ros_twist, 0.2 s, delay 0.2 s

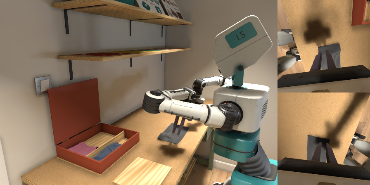R 391 -137 76, 22 13 -97, -95 -19 -24, 19. L 344 108 76, 26 -5 -96, 95 18 25, 19. Base. Camera -179 1092 596, 62 -75 -25, -77 -63 -1

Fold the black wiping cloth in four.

right_twist: {linear: {x: 0.007, y: -0.028, z: 0.021}, angular: {x: 0.02, y: 0.04, z: -0.13}}
right_gripper: {position: 0.022}
left_twist: {linear: {x: 0.006, y: 0.003, z: 0.001}, angular: {x: 0.01, y: 0.04, z: 0.13}}
left_gripper: {position: 0.019}
cmd_vel: {linear: {x: 0.000, y: 0.000}, angular: {z: 0.00}}
